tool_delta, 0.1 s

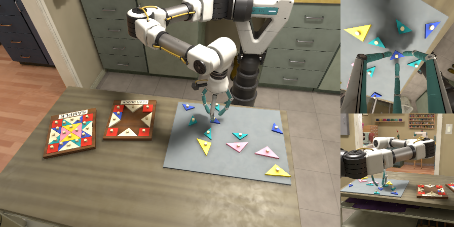R 128 714 640, 0 100 0, 31 0 95, 38, tips 0 -25 199, 22 13 200, -22 13 200. Base. Camera 758, -5 73 68, 100 7 0

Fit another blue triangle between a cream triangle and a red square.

R498500502500500499501t500500500i499500500m500500500
